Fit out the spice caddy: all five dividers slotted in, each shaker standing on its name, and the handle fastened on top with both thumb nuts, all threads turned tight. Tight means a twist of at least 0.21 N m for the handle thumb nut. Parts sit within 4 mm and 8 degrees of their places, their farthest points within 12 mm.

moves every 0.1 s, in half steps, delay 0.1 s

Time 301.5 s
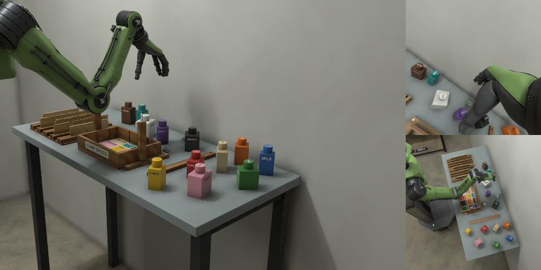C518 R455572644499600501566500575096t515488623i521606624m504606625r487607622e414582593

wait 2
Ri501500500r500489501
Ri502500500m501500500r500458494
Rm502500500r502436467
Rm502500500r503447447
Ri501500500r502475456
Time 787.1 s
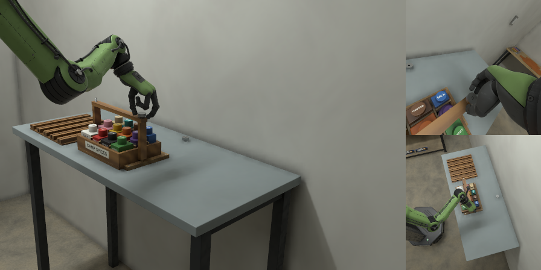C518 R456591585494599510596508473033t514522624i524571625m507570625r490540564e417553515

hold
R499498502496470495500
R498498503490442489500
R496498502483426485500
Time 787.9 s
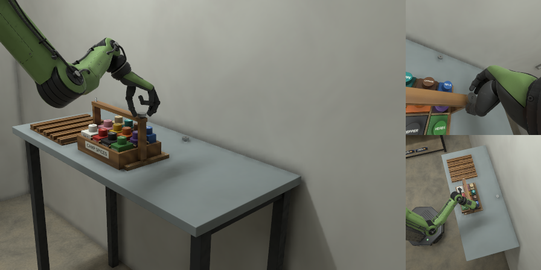C518 R456591585507599492592497538032t515523624i523570625m507570625r490540566e417553507

hold
hold
R498500499500500500500
hold
Rt500503500i500496500m500497500
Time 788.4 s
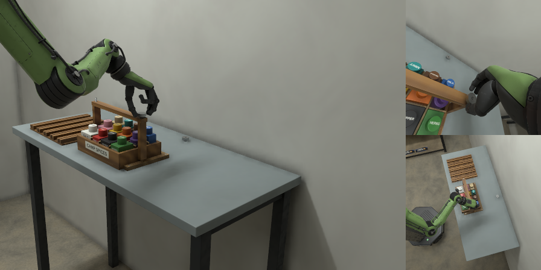C518 R456591586512599488586496551032t515523624i523570625m507570625r490540566e418553505

Rm500496500
R498502499t500503500i500496500
Rt500503500i500496500m500496500
Rt500498500i500496500m500496500
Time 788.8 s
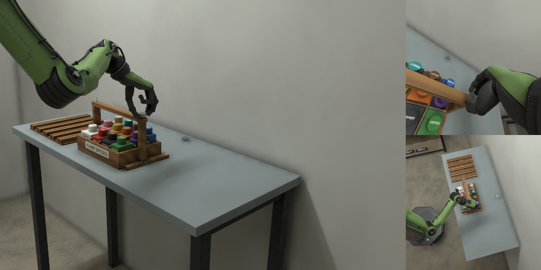C518 R455591585512599488586496550025t515526624i523566625m507566625r490540566e417553505

Ri500495500
Ri500495500m500501500
Rt501506499i500497499m500498499
Rt502521495i499491497m499491497r500501498
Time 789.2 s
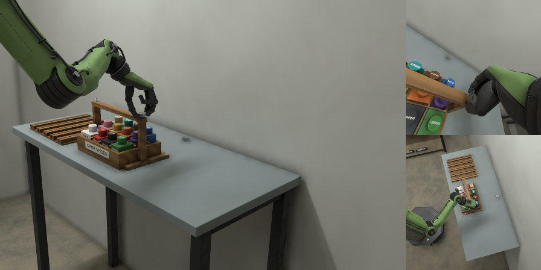C518 R456591586512599488586496550025t515524624i524562626m507564625r490540566e417554505

Rt504534487i497485493m499484493r500500497
R500500500502502501500t503527491i498487495m499487495
R500498500505510503500t502525491i498487495r500500497
R501498498508520507500m499487495r500500497
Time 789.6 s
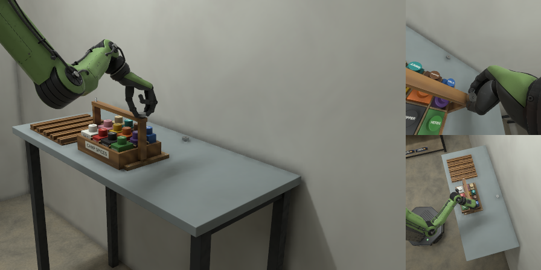C518 R455592586511599489587496549018t515529624i524561625m506563625r490540563e417554505

R503500499509528508500
R502498497509530508500t504529489i497486495m499485493r500500497
R502498497510528506500t506532487i497485494m499483492
R502500497510528506500t507535484i496483493m499481491r500501497
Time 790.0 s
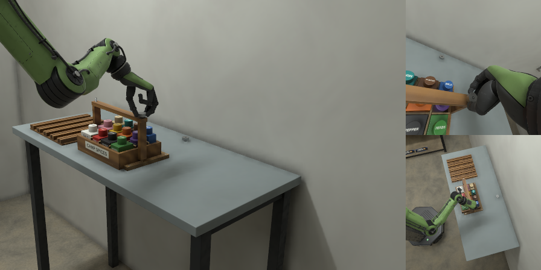C518 R455591586504600494595498532018t512529623i524560625m506563625r490540559e417554507

R502498497510528506500t508536484
R502498497510528506500t509535484
R503498495509530505500t511535485r500501499
R501498494508530507500
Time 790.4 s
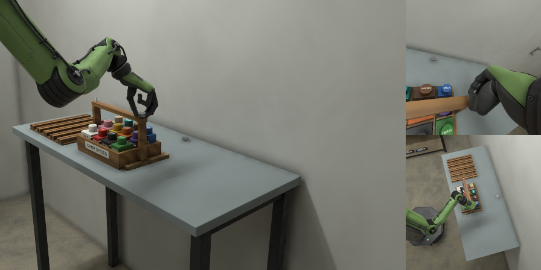C518 R455592586500600501599500514016t508529623i523559624m504562624r490541557e417554508

R501498494508530507500
R501498494506530506500t515535484r499501499
R501498491506530506500
R501498491504530505500t518536484
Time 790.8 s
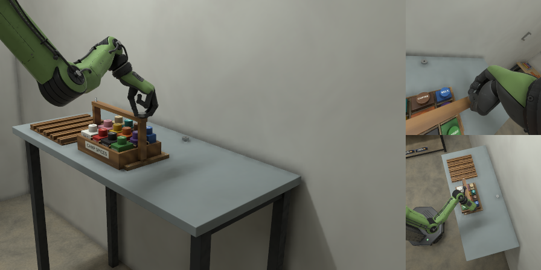C518 R456592586496600507600504494016t506530623i523558624m504562624r490542556e417554511

R500498493503530506500
R499498495503528506500t520536483
R499498495502520504500
hold
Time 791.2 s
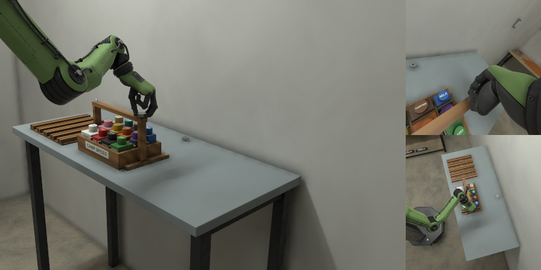C518 R456591586495599511597508476016t506530623i524557624m504563624r489543556e417554514

R499498495499504502500t521536483m502481491
hold
Rt516528490i497489495m500485493
Rt504511497i499494498m497495498
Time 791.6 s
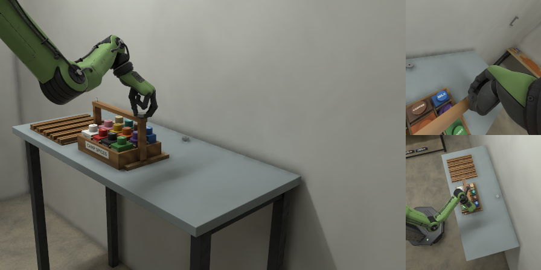C518 R456591584494599510596508474017t509529623i523560625m509562624r489543556e417553514

Rt496500499i500498499m496501500
Rt497499499i500500499m499504501
R498500503t498498499i500501499m499505500
Rt500497500i500503500m499505501
